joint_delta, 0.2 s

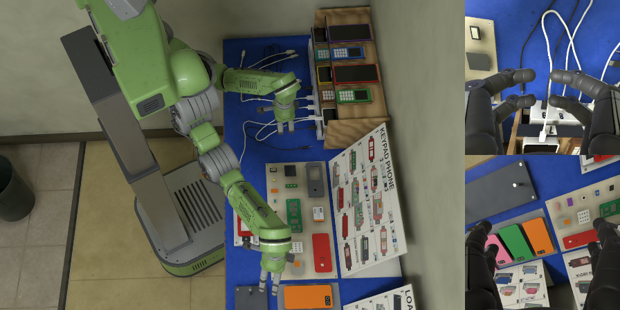R joints 88 -20 82 52 61 -149 -72, 99 -601 1006, 0 0 -100, 70 71 0, 126, tips 18 -74 147, 18 74 147, -18 74 147, -18 -74 147. L joints -50 9 35 62 124 138 65, 390 -152 916, 2 6 -100, 36 93 6, 16, tips 18 16 131, 18 -16 131, -18 -16 130, -18 16 131. Torso joints 790. Base. Camera -124 -968 2527, 17 44 -88, 88 -47 -6

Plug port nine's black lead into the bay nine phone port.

R500500501500501500500500i500500500m500500500r500500500 L443576438461524461584501t500500500i500499500m500500500r500500500 B500500500
